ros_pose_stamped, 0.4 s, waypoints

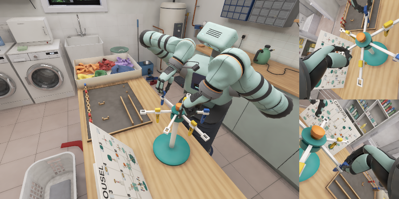R 483 -65 290, 3 -3 -100, 97 -26 4, 7, tips 13 29 105, 17 49 105, 4 48 106. L 564 125 307, -15 27 -95, -47 83 31, 0, tips 28 -65 79, 24 -92 102, 4 -34 54. Base. Camera 935 231 647, -61 -51 -60, -66 75 2
right_pose: {position: {x: 0.4832, y: -0.0647, z: 0.2897}, orientation: {x: 0.793, y: 0.609, z: 0.002, w: 0.023}}
right_gripper: {position: 0.0073}
right_thumb: {thumb_x: 0.0130, thumb_y: 0.0289, thumb_z: 0.1049}
right_index: {index_x: 0.0173, index_y: 0.0494, index_z: 0.1052}
right_middle: {middle_x: 0.0036, middle_y: 0.0481, middle_z: 0.1057}
left_pose: {position: {x: 0.5641, y: 0.1249, z: 0.3066}, orientation: {x: 0.254, y: -0.955, z: -0.151, w: 0.040}}
left_gripper: {position: 0.0000}
left_thumb: {thumb_x: 0.0278, thumb_y: -0.0652, thumb_z: 0.0791}
left_index: {index_x: 0.0245, index_y: -0.0922, index_z: 0.1022}
left_middle: {middle_x: 0.0043, middle_y: -0.0338, middle_z: 0.0539}
base: {forward: 0.0000, left: 0.0000, turn_left: 0.000}

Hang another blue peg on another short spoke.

right_pose: {position: {x: 0.4844, y: -0.0649, z: 0.2734}, orientation: {x: 0.793, y: 0.609, z: 0.002, w: 0.023}}
right_gripper: {position: 0.0000}
right_thumb: {thumb_x: 0.0137, thumb_y: 0.0409, thumb_z: 0.1009}
right_index: {index_x: 0.0178, index_y: 0.0435, index_z: 0.1035}
right_middle: {middle_x: 0.0041, middle_y: 0.0428, middle_z: 0.1037}
left_pose: {position: {x: 0.5643, y: 0.1249, z: 0.3064}, orientation: {x: 0.254, y: -0.955, z: -0.151, w: 0.040}}
left_thumb: {thumb_x: 0.0283, thumb_y: -0.0655, thumb_z: 0.0800}
left_index: {index_x: 0.0243, index_y: -0.0923, index_z: 0.1016}
left_middle: {middle_x: 0.0042, middle_y: -0.0334, middle_z: 0.0547}
base: {forward: 0.0000, left: -0.0001, turn_left: 0.000}
